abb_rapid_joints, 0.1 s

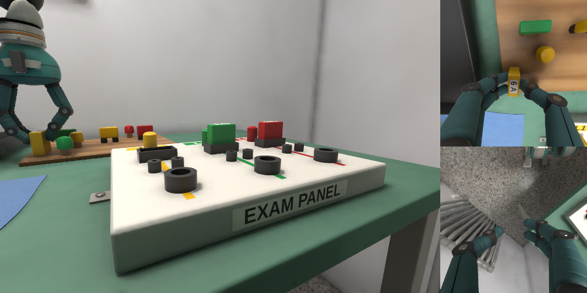R joints 151 98 -98 116 -64 96 139, 429 -305 161, -1 2 -100, 1 100 2, 34, tips 0 -26 145, 12 25 146, -12 25 147. L joints 92 106 -59 106 -76 87 -25, 458 435 49, -1 0 -100, 64 -77 0, 12, tips 0 15 145, 12 -14 146, -12 -14 147. Torso joints 326. Base. Head 14 12. Camera 178 23 101, 95 24 -20, 25 -97 0
T_ROB_R: MoveAbsJ [150.7,98.1,-98.3,116.4,-64.3,95.9,139.2], vmax, fine, tool0;
T_ROB_R: g_MoveTo 34.0;
T_ROB_R: Set_thumb [0.0,-26.1,145.4];
T_ROB_R: Set_index [11.5,24.9,146.4];
T_ROB_R: Set_middle [-11.5,25.2,146.5];
T_ROB_L: MoveAbsJ [91.9,106.2,-59.2,106.3,-76.1,86.5,-24.6], vmax, fine, tool0;
T_ROB_L: g_MoveTo 12.5;
T_ROB_L: Set_thumb [0.0,15.4,145.1];
T_ROB_L: Set_index [11.5,-14.3,146.5];
T_ROB_L: Set_middle [-11.5,-13.9,146.6];
Set_torso [325.7];
Set_base [0.0,0.0,0.0];
Set_head [14.3,11.6];

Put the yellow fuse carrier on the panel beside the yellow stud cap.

T_ROB_R: Set_thumb [0.0,-25.9,145.0];
T_ROB_R: Set_index [11.5,24.8,146.4];
T_ROB_R: Set_middle [-11.5,25.4,146.5];
T_ROB_L: MoveAbsJ [92.9,106.3,-58.0,105.7,-75.4,88.8,-24.7], vmax, fine, tool0;
T_ROB_L: g_MoveTo 0.1;
T_ROB_L: Set_thumb [0.0,-1.5,137.6];
T_ROB_L: Set_index [11.5,-1.9,141.3];
T_ROB_L: Set_middle [-11.5,-0.6,141.3];
Set_head [14.1,11.6];
